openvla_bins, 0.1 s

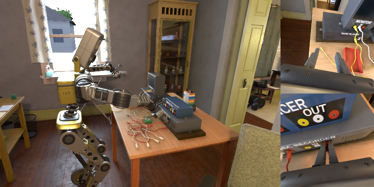R 184 188 1198, 64 65 42, 29 30 -91, 10. L -155 -135 1720, 75 61 26, 8 31 -95, 47. Base. Camera 1409, 2 -95 -31

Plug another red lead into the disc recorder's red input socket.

128 128 128 128 128 128 0 128 128 128 128 128 128 109 128 128 128
